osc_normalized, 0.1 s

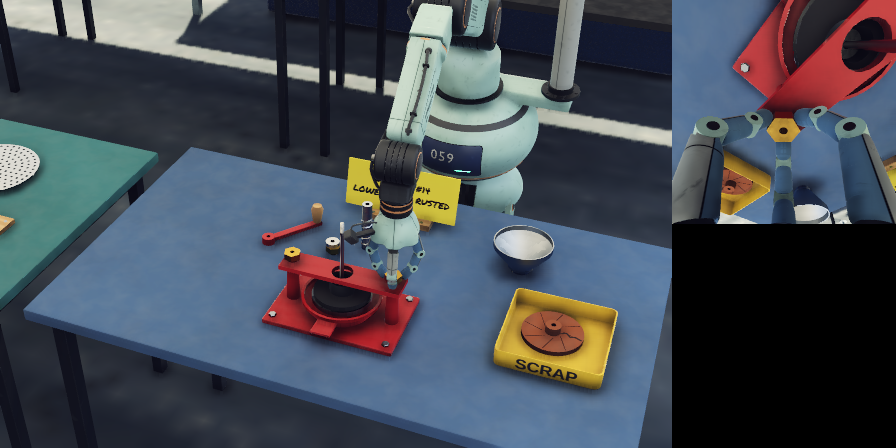R 624 38 903, -1 0 -100, -97 -24 1, 27, tips 0 -22 145, 19 10 146, -19 10 145. Base. Camera 2041 475 2047, -77 -30 -57, -36 93 0

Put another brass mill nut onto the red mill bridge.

[0.000, 0.000, 0.000, 0.000, 0.001, 0.033, 0.82, 0.000, -0.038, 0.013, 0.037, 0.025, 0.019, -0.044, 0.031, 0.025, 0.000, 0.000, 0.000]
